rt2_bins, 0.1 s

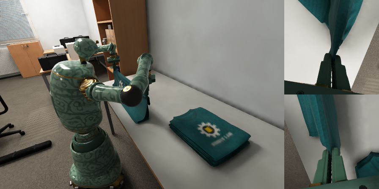R 422 -319 203, -5 -1 -100, 100 1 -5, 4. L 417 303 207, -5 0 -100, -100 0 5, 4. Base. Camera 59 -1014 623, 38 79 -48, 88 -47 -9

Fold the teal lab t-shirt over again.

0 133 128 124 128 132 128 255 132 128 124 128 132 128 252 128 128 128
